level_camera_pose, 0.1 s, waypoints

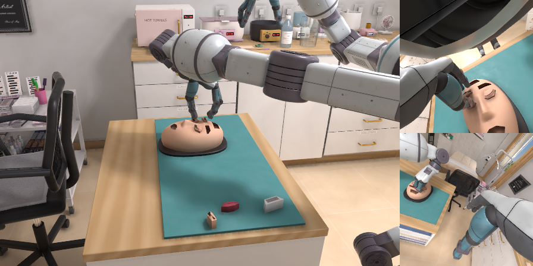R 236 213 1403, 0 100 0, -100 0 1, 119, tips 21 -14 152, 30 130 154, 6 130 155. L 14 460 1091, 2 100 -10, -99 1 -11, 32, tips 21 -27 154, 29 -79 155, 6 -80 154. Base. Camera 1371, 0 44 90, 100 0 0
R559553601500600500400500501119t500500500i500500500m500500500 L504615523502600490401501489032t500500500i500500500m500500500 B500500500

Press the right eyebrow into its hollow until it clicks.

L503614523502599489401500488023t501491499i500499499
